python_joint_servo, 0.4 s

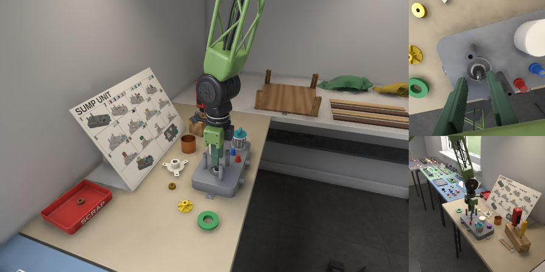R joints -1 45 119 0 15 -20, 750 18 82, 0 0 -100, 36 -93 0, 31. Torso joints 761. Camera 387 480 546, 56 -63 -53, -75 -66 -2
arm.servo_j([-0.026, 0.788, 2.084, -0.004, 0.266, -0.344])
arm.gripper.move(0.031)
torso.move(0.761)

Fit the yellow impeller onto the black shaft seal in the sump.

arm.servo_j([-0.117, 0.757, 2.068, -0.004, 0.313, -0.253])
arm.gripper.move(0.026)
